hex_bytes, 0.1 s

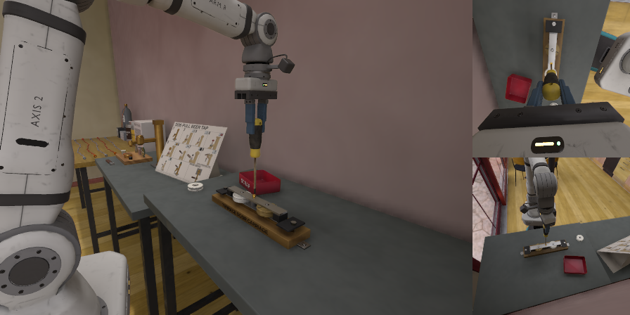R 50 71 599, -1 100 2, -70 1 -72, 30. Camera 1170, 0 24 97, 100 0 0

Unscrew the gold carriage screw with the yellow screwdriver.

80080080080A808A8ECF2
